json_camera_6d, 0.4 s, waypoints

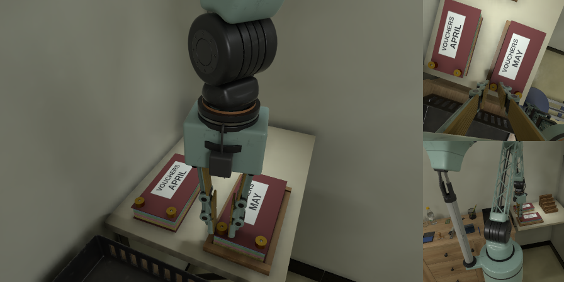R 21 158 543, -1 82 57, 98 12 -16, 28. Camera 510, 1 -82 -57
{"arm": {"position": [0.021, 0.158, 0.543], "rotation": [0.202, -0.554, 0.808, 0.979, 0.125, -0.159], "gripper": 0.028}}

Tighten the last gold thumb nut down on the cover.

{"arm": {"position": [0.021, 0.158, 0.544], "rotation": [-0.435, -0.514, 0.740, 0.900, -0.236, 0.366], "gripper": 0.028}}
